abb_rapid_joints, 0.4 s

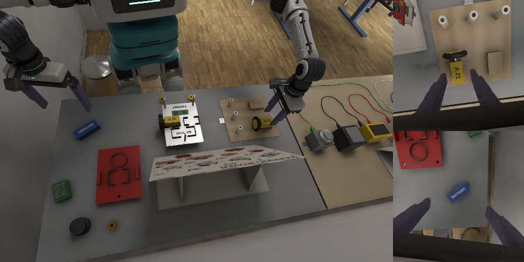R joints 109 79 -97 127 -80 97 -108, 340 -330 182, 0 0 -100, -39 -92 0, 128. L joints 96 48 -106 69 98 -81 98, 555 381 91, -1 -1 -100, -98 20 1, 54. Torso joints 352. Base. Camera 813 -123 736, -40 25 -88, 37 93 10
T_ROB_R: MoveAbsJ [109.0,78.5,-96.9,126.8,-80.0,96.8,-108.2], vmax, fine, tool0;
T_ROB_R: g_MoveTo 128.0;
T_ROB_L: MoveAbsJ [96.0,48.5,-105.6,68.6,98.4,-81.4,97.6], vmax, fine, tool0;
T_ROB_L: g_MoveTo 54.5;
Set_torso [351.8];
Set_base [0.0,0.0,0.0];

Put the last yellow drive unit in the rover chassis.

T_ROB_R: MoveAbsJ [109.0,78.5,-96.9,126.7,-80.0,96.8,-108.2], vmax, fine, tool0;
T_ROB_L: MoveAbsJ [95.4,48.3,-105.6,68.6,97.8,-80.6,97.8], vmax, fine, tool0;
